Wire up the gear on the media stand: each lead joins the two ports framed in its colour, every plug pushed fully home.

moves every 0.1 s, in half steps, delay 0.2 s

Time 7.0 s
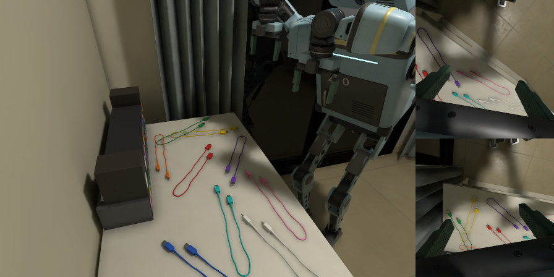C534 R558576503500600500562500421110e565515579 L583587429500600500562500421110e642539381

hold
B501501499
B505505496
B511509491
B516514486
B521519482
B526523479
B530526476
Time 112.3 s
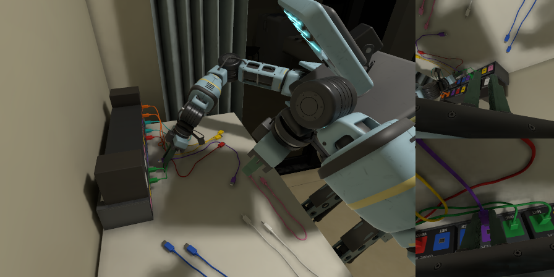C534 R455655436447584487524500403015e522587507 L520590344461587532437500422015e582582276

R465498491498500499500
R463500491
R468500493e489498476
R475498493
R480498496
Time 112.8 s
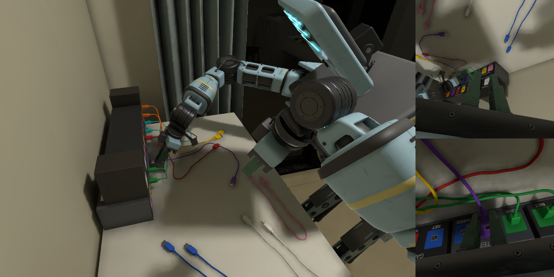C534 R447655435448584486524499403015e520588503 L520590344461587532437500422015e582582276

R486502498
R486500498
hold
hold
R484500497
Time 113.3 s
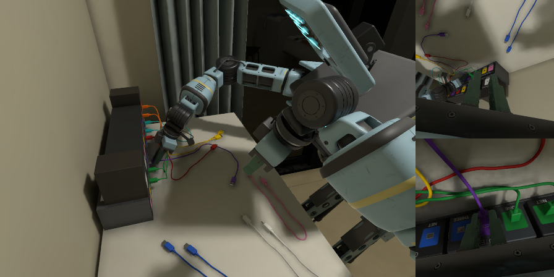C534 R445655434449585486525499403015e519588500 L521589344461587532437500422015e582582276

R482500497
R479500498
R477500497
hold
hold
R484500497
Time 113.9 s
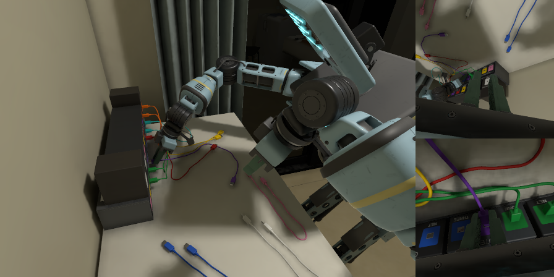C534 R445655434450585486525499403015e519588499 L521589344461586531437500422015e582582276

R492500499
R500500500
R507500503
hold
hold
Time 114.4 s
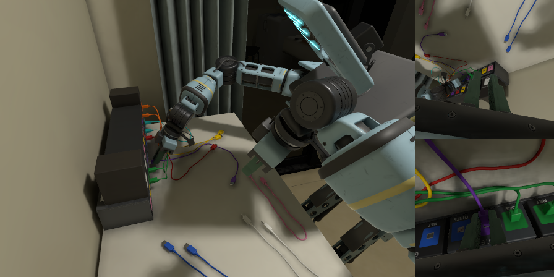C534 R445655434448584486524499403015e519588501 L520590344461587532437500422015e582582276

R502500501
hold
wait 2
R499500502
R494500499
R488500497
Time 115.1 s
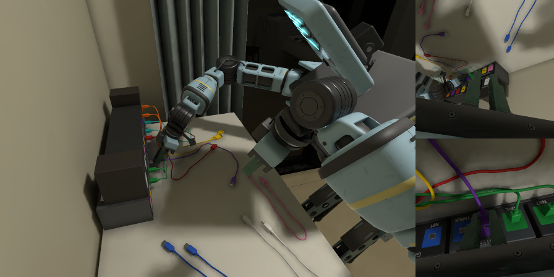C534 R447655435447584486524499403015e520588502 L520590344461587532437500422015e582582276

R486500496
R488500497
hold
hold
hold
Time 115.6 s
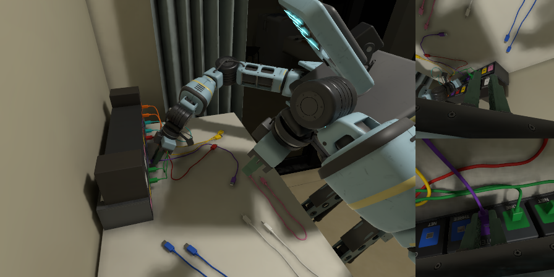C534 R444655434448584486524499403015e519588500 L520590344461587532437500422015e582582276

R490498498
R485498496
R485498496
R480500496
hold
hold
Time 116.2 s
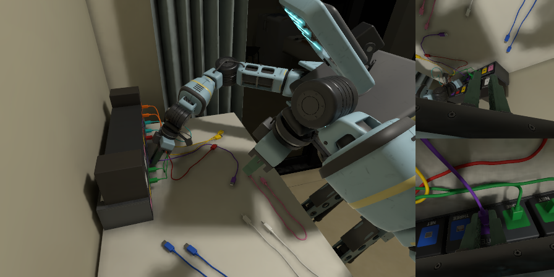C534 R443655434449585487524499403015e518589499 L520589344461587532437500422015e582582276

hold
R480500496
R475500493
R473500493
R475500493e495498487
R475500493
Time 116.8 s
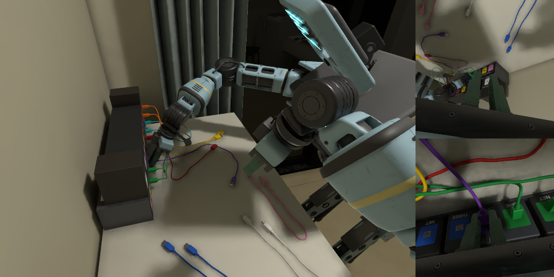C534 R442655434449585487524499403015e518589498 L521589344461587531437500422015e582582276

R474500495499500508500
hold
hold
R486500496
R496500500497500507513
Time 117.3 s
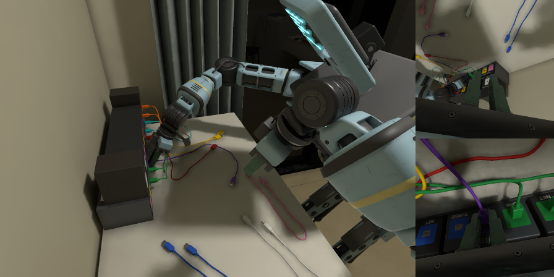C534 R442655434450586487524499403015e518588497 L521589344461586531437500422015e582582276

R498500499
hold
hold
hold
hold
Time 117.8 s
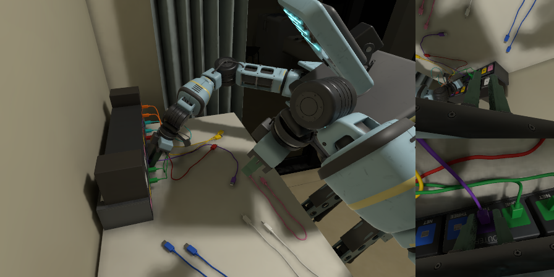C534 R442655433448584486524499403028e518588498 L520590344461587532437500422015e582582276

hold
hold
R517482505
R537460509
R561436515e529462549
R576422520e536456557
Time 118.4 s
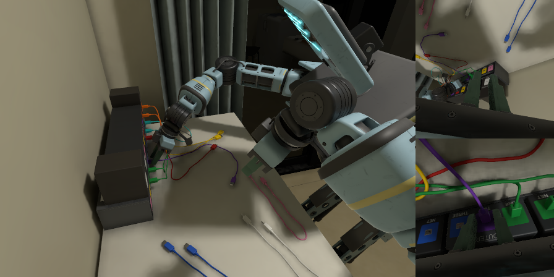C534 R444653434447584486524499403028e519588500 L520590344461587532437500422015e582582276

R585414521e542458559
R583418520500500500500e541466552
R563436516e532476538
R541460511e521482522
R520482504
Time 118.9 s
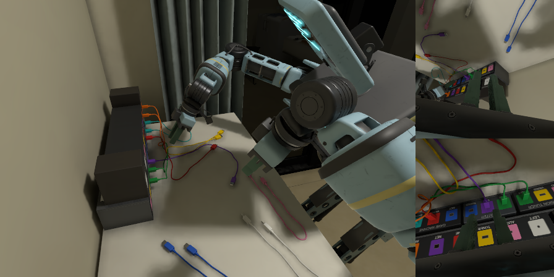C534 R465632439447583486524499403028e528578514 L520589344461587532437500422015e582582276

R506494501
hold
hold
B501502500
B501507500
B500515499
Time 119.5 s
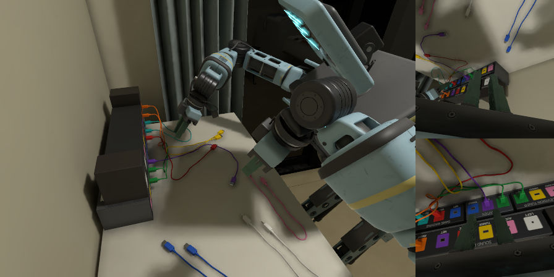C534 R468628440447584486524499403028e531575517 L520590344461587532437500422015e582582276

B499522499
B499527500
B500531500
B500533500
B500533500
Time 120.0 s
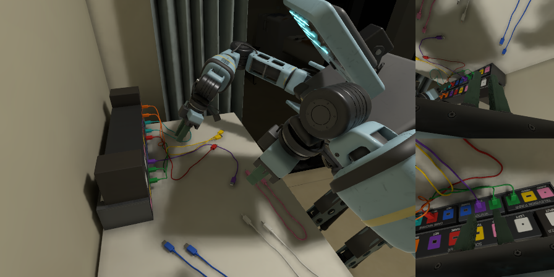C534 R470628432447584486524499403028e533575509 L522590336461587532437500422015e584582268

B500531500
B500527500
B500522500
B500515500
B500507500
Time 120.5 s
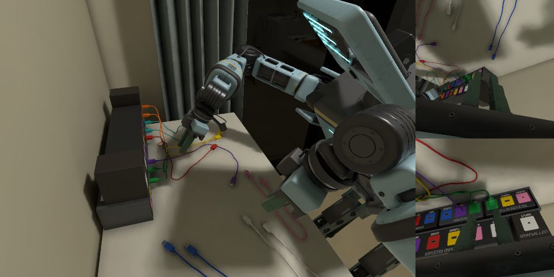C534 R474628415447584486524499403028e537575492 L526590319461587532437500423015e588582251

hold
hold
hold
hold
R500500500500502500510
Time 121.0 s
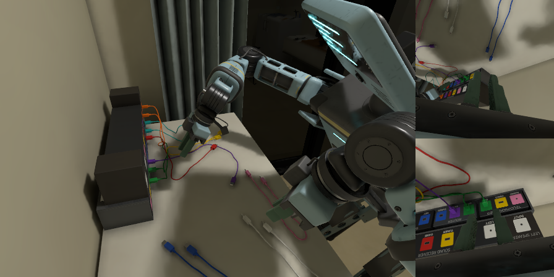C534 R475628412447584486524499403028e538575488 L527590315461587532437500423015e589582247

R501500507500514500500
R504500515500528500500
R509500530500544500500
R516500548501558498500
R522500560501564498500e502486496
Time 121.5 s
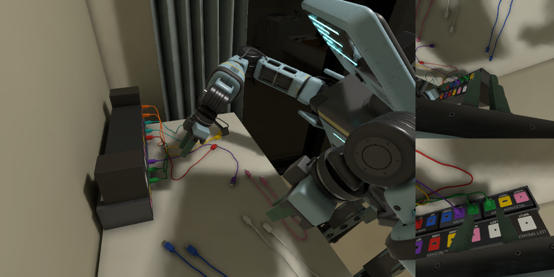C534 R476628414446584491514499401038e538575488 L527590315461587532437500422015e589582247

R524502565500564500500e506486502
R526502570500564500500
R529502574499564497500
R531504574499562497500
R533504575499562497500e513502516
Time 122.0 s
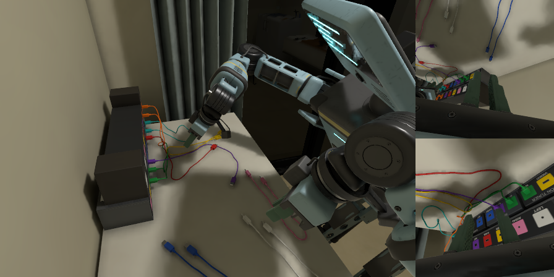C534 R481629429450584522459499409038e538573488 L527590315461587532437500422015e589582247

R535504576501564498500e513502516
R535504576500564500500e515504520
R536506574498562499500
R536508574498562499500
R536510574498562499500
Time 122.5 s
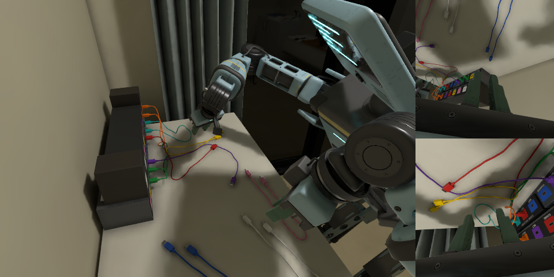C534 R490630449472585544415499447038e542574493 L527590315461587532437500422015e589582247

R536510572500562500500
R536512572500562500500
R537516570499562497500e529516530
R535520570498562499500e529514528
R534526567500562500500
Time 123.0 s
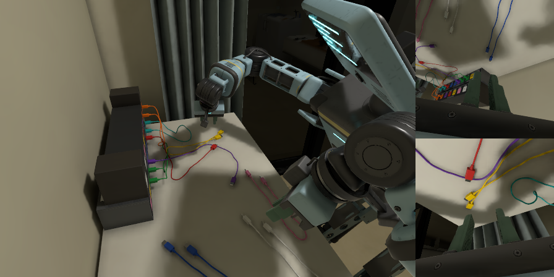C534 R500632469501586551400499503038e548580501 L527590315461587532437500423015e589582247

R533536564500562500500
R530546556500558500500
R520550539499536502500
R510546522
R505528509500502500500
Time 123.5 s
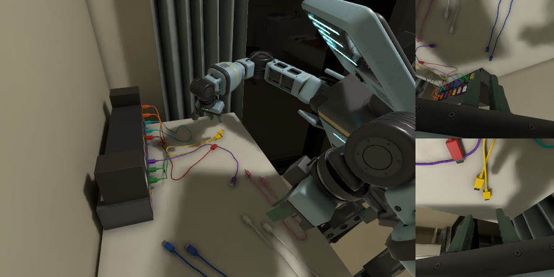C534 R509641487529586541418500557038e556586508 L527590315461587532437500422015e589582247

hold
hold
hold
R503504512500500500494
R509512525
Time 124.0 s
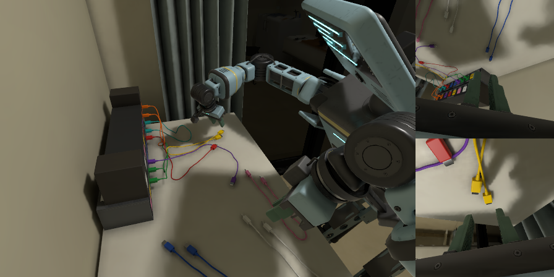C534 R510647490531587539421500562038e557588509 L527590315461587532437500422015e589582247

R512528529500502500500
R509542524
R506550516
R503548508
R500542504e494504499
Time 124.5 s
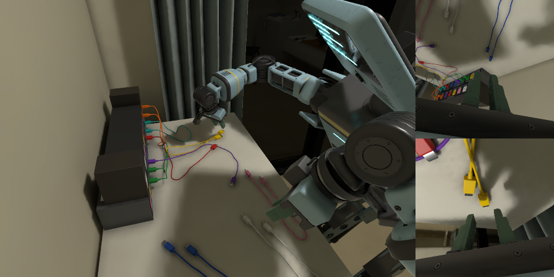C534 R513654495531587539422500563032e561591511 L527590315461587532437500423015e589582247

R499534502e493500497
R500522500e494498498
R501514498
hold
R500502500
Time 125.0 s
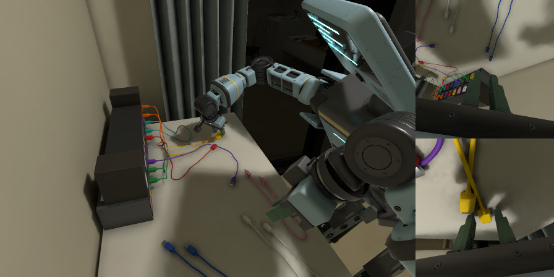C534 R513663496531586539422500563032e559592511 L527590315461587532437500422015e589582247

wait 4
R501500503
hold
hold
hold
R500502500
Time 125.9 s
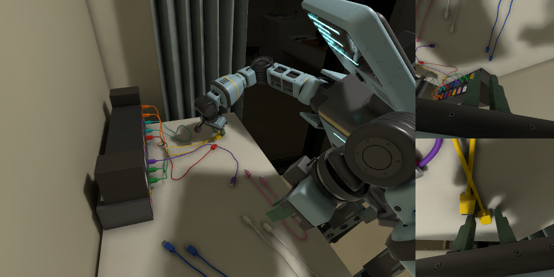C534 R513663496531587539422500563032e559592511 L527590315461587532437500422015e589582247

R500506500
hold
hold
hold
R500506500500500500477
hold
R500506500499500502500
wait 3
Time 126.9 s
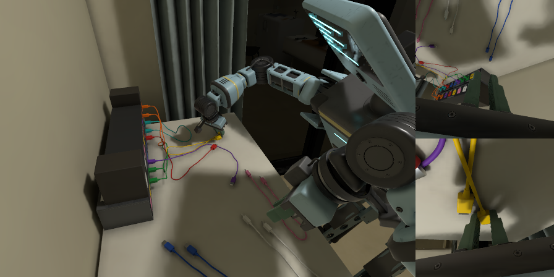C534 R513663496532587539422501563018e559592511 L527590315461587532437500422015e589582247

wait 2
R497488501
R494470498502494501500
R485448474500480500500
R475438448500464500500
R465450430500452500500
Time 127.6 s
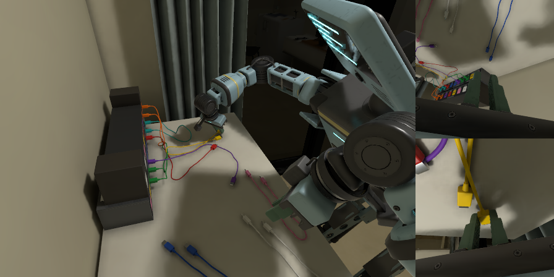C534 R512659495530587540420500560018e560592511 L527590315461587532437500422015e589582247

R461472424501448498500e456472466
R461490424501446498500
R461496424500444500500
R462498427497444501500
R463498430498444499500
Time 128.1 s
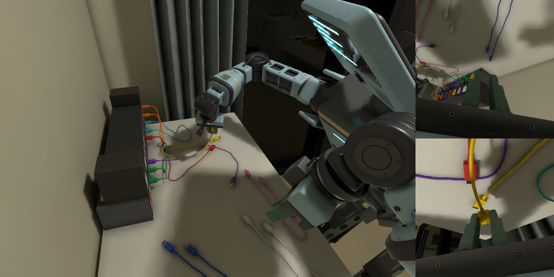C534 R503650476509586550402500518018e551586504 L527590315461587532437500422015e589582247

R464500432500444500500e470484468
R465500430500444500500
R466498431500442500500
R466500431500442500500
R466500433500442500500
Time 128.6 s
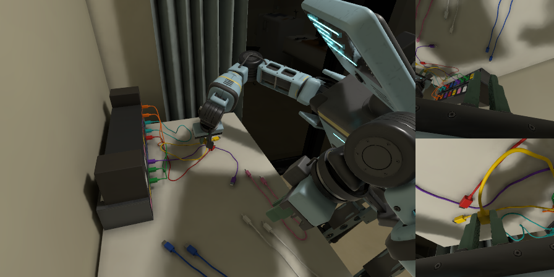C534 R493650457483587547406500466018e542582495 L527590315461587532437500422015e589582247

R466500431498442499500e485488478
R469500430498444499500
R468498427499444502500
R468498427500444500500
R469498426500442500500
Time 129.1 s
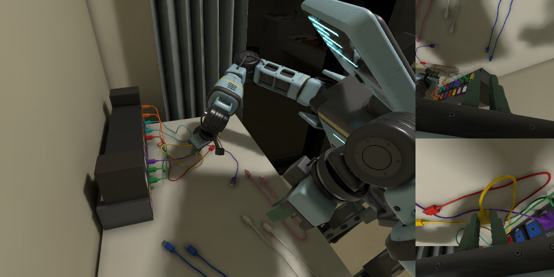C534 R484650439462587532437500423018e537580489 L527590315461587532437500422015e589582247

R468500423500442500500e484496476
R467500420500444500500e482494471
R466500416498446499500e480496465
R465504413498446499500e478500460
R458512410500448500500
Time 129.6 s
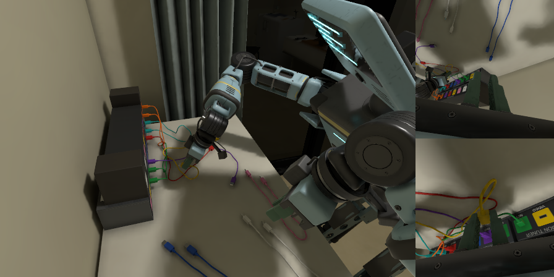C534 R476649418451587508485501401018e533579482 L527590315461587532437500422015e589582247

R456520414500454500500
R463526439499468502500
R476526470499484502500
R489516491
R496504498
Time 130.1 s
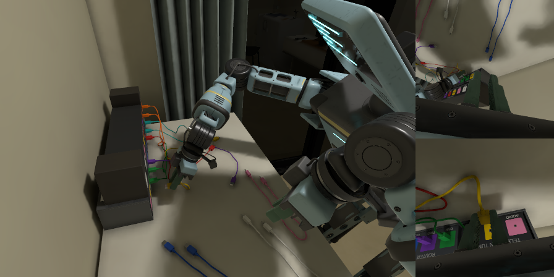C534 R466654398451587489523500403018e526582470 L527590315461587532437500422015e589582247

hold
hold
R486500498
R472498494499500497500
R465498491
R462498492e490502474
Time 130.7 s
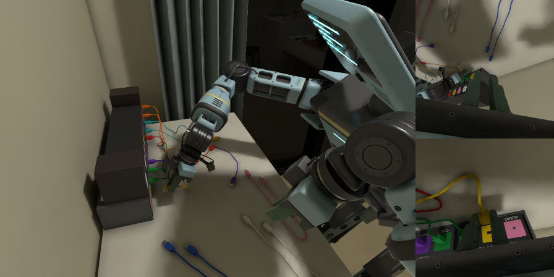C534 R463655397451586488524500403018e525584468 L527590315461587532437500422015e589582247

R466500492e491498475
R475498493e493502480
R480500496
R486500498
R492500499
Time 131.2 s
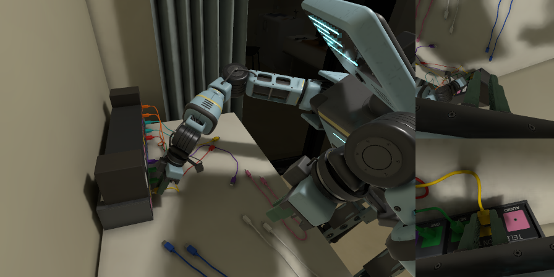C534 R455655395452587488524499403018e523585462 L527590315461587532437500422015e589582247

hold
hold
R487502499
R482502497
R480502496
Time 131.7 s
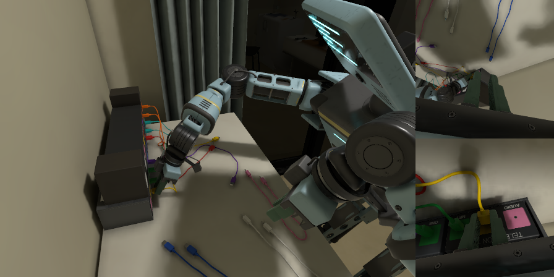C534 R453655395453587488524500403018e523585461 L527589315461587532437500423015e589582247

R476502496
R474502495
R478502495
hold
hold
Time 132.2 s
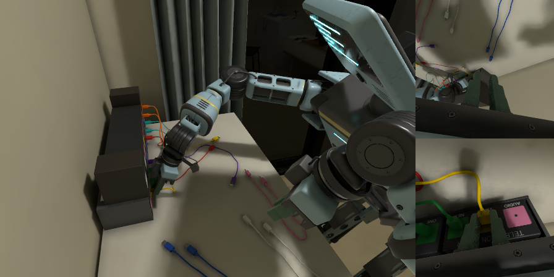C534 R452655394454588488524500403018e522586459 L528589316461586532437500423015e589582247

hold
R487502499
R496502500498500504513
R498502499
hold
hold
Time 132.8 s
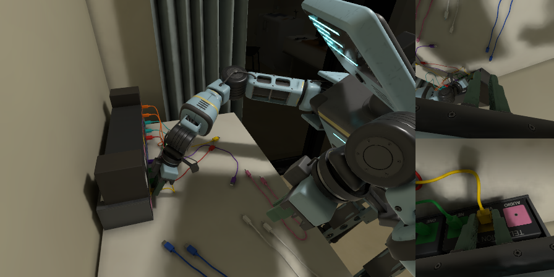C534 R451655394453587488524500403031e522586460 L527590315461587532437500422015e589582247

hold
hold
hold
R517480505
R537458509
R561436515e523452547
